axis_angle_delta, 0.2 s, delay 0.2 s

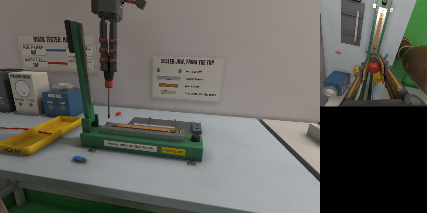R 495 -187 270, 4 7 -100, -100 -3 -4, 31. Base. Camera -34 -313 296, 96 -4 -29, -4 -100 3

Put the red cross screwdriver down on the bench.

position: -0.9 -5.0 1.2; rotation: 0.03 -0.04 -1.00 41.3; gripper: 0.0
base: 0.0 0.0 0.0
